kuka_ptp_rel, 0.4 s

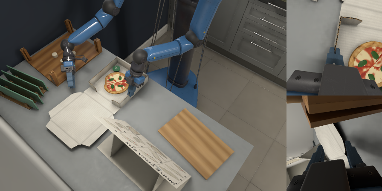R joints 15 28 47 65 -59 -5, 697 -196 57, 59 65 -48, -27 -40 -88, 56. L joints -22 4 97 -10 -80 23, 526 80 45, 40 2 -91, 3 -100 -1, 2. Torso joints 738. Base. Camera 1037 616 1109, -42 -37 -83, -65 76 -1

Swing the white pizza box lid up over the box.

R: PTP_REL {A1 0.01, A2 -0.19, A3 0.40, A4 -0.08, A5 -0.08, A6 0.17}
L: PTP_REL {A1 -0.66, A2 -1.93, A3 2.75, A4 -0.87, A5 1.51, A6 0.67}
L: GRIP(0.0)
